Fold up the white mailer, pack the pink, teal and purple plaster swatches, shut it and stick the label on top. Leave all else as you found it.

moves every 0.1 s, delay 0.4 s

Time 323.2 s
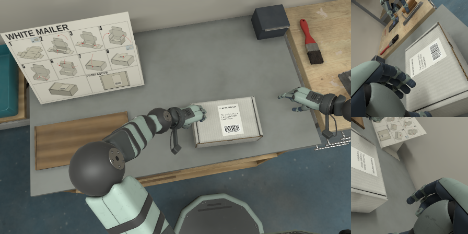C572 R592713331474595517422469553035t512506605i512572606m505537562r491534555e673661262 L510714314509599506414510449041t513488604i518434605m503434605r490433602e464615260

hold
Lt500501500
hold
L499499498
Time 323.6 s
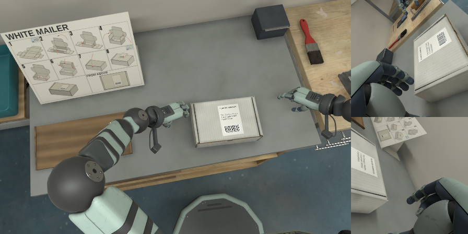C572 R592713331474595517421469553035t512506605i512572606m505537562r491534555e673661262 L498712315512599508417514446054t512494604i518427605m503427605r490426602e458616255

hold
L500499498
hold
hold
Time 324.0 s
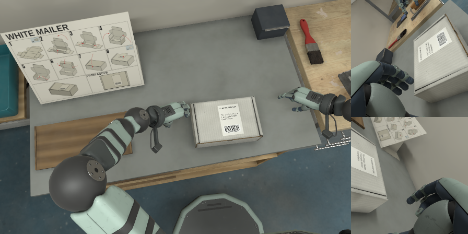C572 R592713331474595517421469553035t512506605i512572606m505537562r491534555e673661262 L499712315512599507417514446056t512495604i518426605m503426605r490426602e458616255

hold
hold
hold
hold
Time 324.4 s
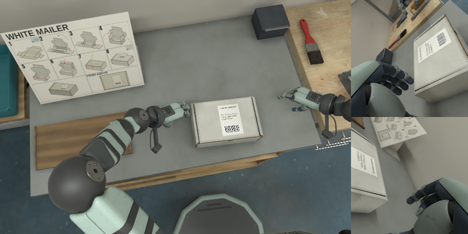C572 R592713331474595517421469553035t512506605i512572606m505537562r491534555e673661262 L499712315512599507417514446056t512496604i518426605m503426605r490426602e458616255

hold
hold
hold
hold
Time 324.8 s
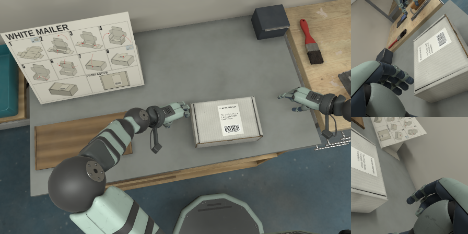C572 R592713331474595517421469553035t512506605i512572606m505537562r491534555e673661262 L498712315512599507417514446056t512496604i518426605m503426605r490426602e458616255

done
